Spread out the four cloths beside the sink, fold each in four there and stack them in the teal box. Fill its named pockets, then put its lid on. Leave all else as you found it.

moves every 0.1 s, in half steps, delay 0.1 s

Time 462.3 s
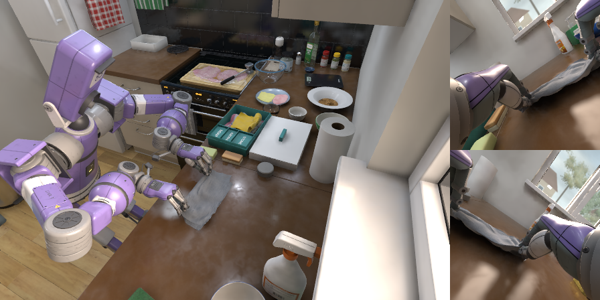C541 R458678382553582476574442466000t517541624i522553626m508550625r487547621e405631331 L475678422553582476426558534000t514463625i522449626m503450626r488453622e442657518

R487508506498500498500 L487510506498500498500
R490508503500500498500 L491508505498500498500
L494504503
hold
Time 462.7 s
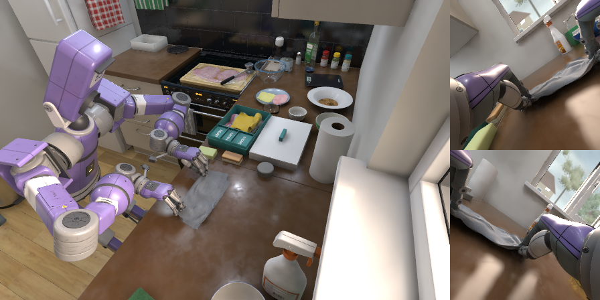C541 R454680384555580476573440467000t517541624i522553626m508550625r487547621e407634332 L472680424555580475427560533000t514463625i522449626m503450627r488453622e440659520

Lt506456476
hold
Rt503537479 Lt506457477
R500498500t502526487i498485494m497495497r500505501 L502498500t504469485i498516492m502507494r499495500
R502496500t499503497i499501498m496510501r499515501 L502496500t502493496i499498499m501493498r500489500
R502496500t498487500i499514500m498515501r499518501 L502496500t501510499i500485501m501484499r499477502
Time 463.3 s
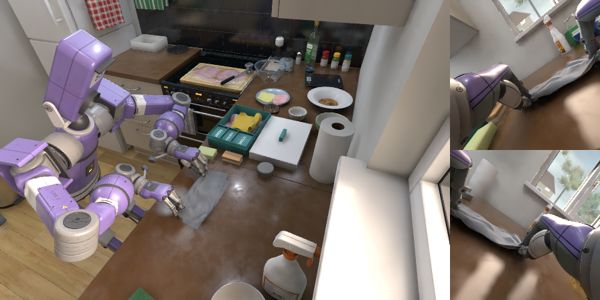C541 R454680384555580476573440467000t517541624i523553626m507550625r487548621e407634332 L472680424555580475427560533000t514462625i521448626m503449627r487452622e440659520

R500496500t498483500i498517500m499515500r501512500 L500496500t502514499i503486499m501484499r500483500
R500498500t499482501i498515499m499512500r501509499 Lt501516501i502485499m500487500
Rt499492500i499506499m499506500 Lt500508500i501494499m500495500
Rt500498500i500501499 Lt500502500i500498500m500499500
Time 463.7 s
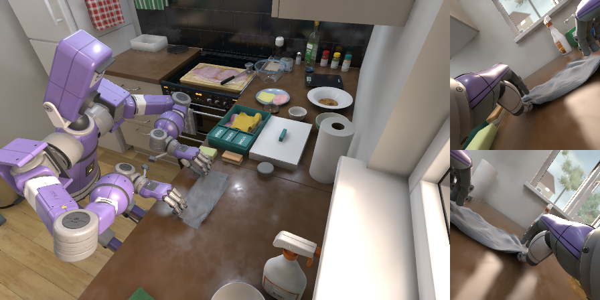C541 R454680384555580476573440467025t515527624i521568626m504566625r487565622e406634332 L472679424555580475427560533025t515473624i521434625m504432625r487432622e440659520

Lm500501500
Ri500499500 B499500500
B491500500
Rt500501500 B480500500
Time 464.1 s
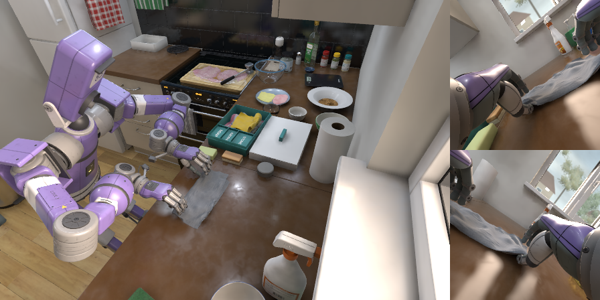C541 R454680384555580476573440467029t515524624i521569625m504569625r487569621e406634332 L472680424555580475427560533029t515475624i521431625m504431625r487431622e440659520

B474500500
B479500500
hold
hold
